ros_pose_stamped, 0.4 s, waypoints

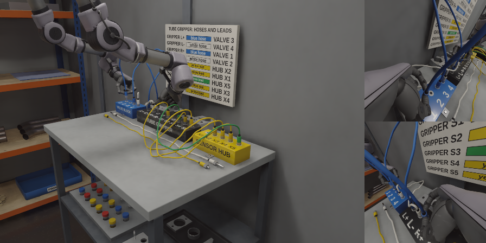R 439 -137 970, -44 56 -70, 86 49 -15, 2, tips 14 34 108, 22 56 110, 5 45 63, -12 43 55, -28 40 51. L 439 125 965, -41 -56 -72, -86 49 11, 2, tips 14 -33 108, 22 -56 110, 5 -45 62, -12 -43 56, -28 -40 51. Base. Camera -278 -1142 1309, 62 72 -32, 76 -65 1
right_pose: {position: {x: 0.4386, y: -0.1369, z: 0.9698}, orientation: {x: -0.489, y: -0.782, z: -0.133, w: 0.363}}
right_gripper: {position: 0.0018}
right_thumb: {thumb_x: 0.0137, thumb_y: 0.0335, thumb_z: 0.1078}
right_index: {index_x: 0.0216, index_y: 0.0557, index_z: 0.1103}
right_middle: {middle_x: 0.0050, middle_y: 0.0449, middle_z: 0.0625}
right_ring: {ring_x: -0.0118, ring_y: 0.0433, ring_z: 0.0555}
right_little: {little_x: -0.0277, little_y: 0.0400, little_z: 0.0507}
left_pose: {position: {x: 0.4393, y: 0.1252, z: 0.9654}, orientation: {x: 0.485, y: -0.789, z: 0.142, w: 0.349}}
left_gripper: {position: 0.0023}
left_thumb: {thumb_x: 0.0140, thumb_y: -0.0329, thumb_z: 0.1084}
left_index: {index_x: 0.0216, index_y: -0.0555, index_z: 0.1099}
left_middle: {middle_x: 0.0050, middle_y: -0.0449, middle_z: 0.0621}
left_ring: {ring_x: -0.0118, ring_y: -0.0428, ring_z: 0.0560}
left_little: {little_x: -0.0278, little_y: -0.0402, little_z: 0.0510}
base: {forward: 0.0000, left: 0.0000, turn_left: 0.000}

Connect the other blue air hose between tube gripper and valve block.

right_pose: {position: {x: 0.4390, y: -0.1373, z: 0.9632}, orientation: {x: -0.489, y: -0.783, z: -0.133, w: 0.362}}
right_gripper: {position: 0.0000}
right_thumb: {thumb_x: 0.0155, thumb_y: 0.0402, thumb_z: 0.1050}
right_index: {index_x: 0.0216, index_y: 0.0479, index_z: 0.1057}
right_middle: {middle_x: 0.0050, middle_y: 0.0446, middle_z: 0.0630}
right_ring: {ring_x: -0.0116, ring_y: 0.0434, ring_z: 0.0555}
right_little: {little_x: -0.0275, little_y: 0.0401, little_z: 0.0506}
left_pose: {position: {x: 0.4394, y: 0.1251, z: 0.9654}, orientation: {x: 0.485, y: -0.789, z: 0.142, w: 0.349}}
left_gripper: {position: 0.0000}
left_thumb: {thumb_x: 0.0151, thumb_y: -0.0387, thumb_z: 0.1066}
left_index: {index_x: 0.0216, index_y: -0.0485, index_z: 0.1058}
left_middle: {middle_x: 0.0050, middle_y: -0.0449, middle_z: 0.0620}
left_ring: {ring_x: -0.0116, ring_y: -0.0426, ring_z: 0.0564}
left_little: {little_x: -0.0274, little_y: -0.0399, little_z: 0.0511}
base: {forward: 0.0001, left: 0.0000, turn_left: 0.000}
